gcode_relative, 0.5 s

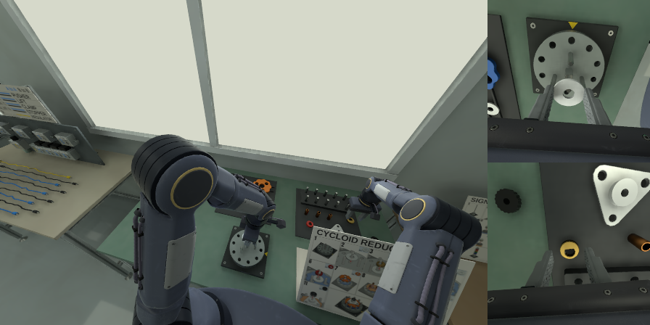R 600 -388 48, 0 0 -100, -5 100 0, 45. L 344 76 130, -1 15 -99, -100 0 1, 43. Base. Camera 55 20 762, 73 19 -65, 25 -97 0

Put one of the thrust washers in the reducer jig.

T2 G91 G1 X-0.3 Y2.6 Z-21.5 A0.0 B0.0 C0.0 S32.9
